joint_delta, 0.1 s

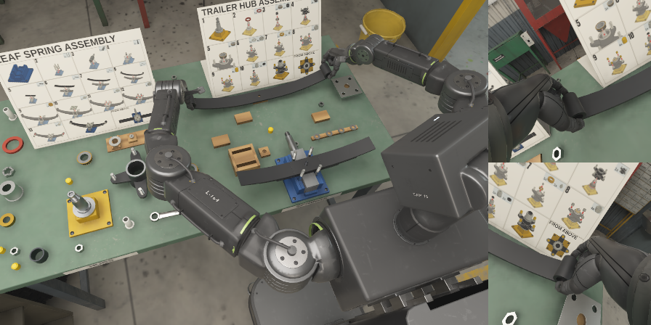R joints 85 35 -102 60 89 -36 32, 705 -216 78, 0 26 -97, 100 0 0, 29, tips 13 10 104, 13 67 105, 6 36 62, -8 34 55, -18 33 50. L joints 86 39 -103 55 100 -35 18, 704 276 78, 0 -26 -97, -100 0 0, 30, tips 13 -10 105, 13 -67 105, 6 -36 62, -8 -34 56, -18 -33 50. Torso joints 708. Base. Camera -39 351 988, 45 -17 -88, -30 -95 3

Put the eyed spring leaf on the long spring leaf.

R500500500500500500500494t500504500i500495500m500500500r500500500l500500500 L500500500500500500500494t500496500i500505500m500500500l500500500
